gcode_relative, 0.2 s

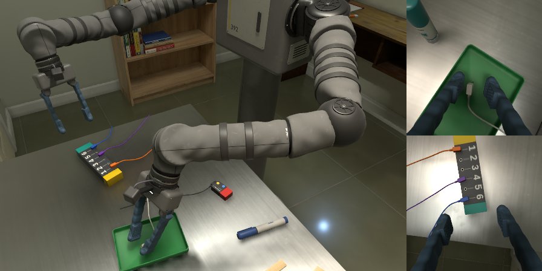R 673 -104 114, -4 34 -94, 99 11 0, 70. L 696 313 35, 46 5 -88, 11 -99 0, 32. Camera 844 733 700, -47 -61 -64, -79 61 0

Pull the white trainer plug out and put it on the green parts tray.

T2 G91 G1 X-7.9 Y-1.1 Z35.4 A0.0 B0.0 C0.0 S59.8
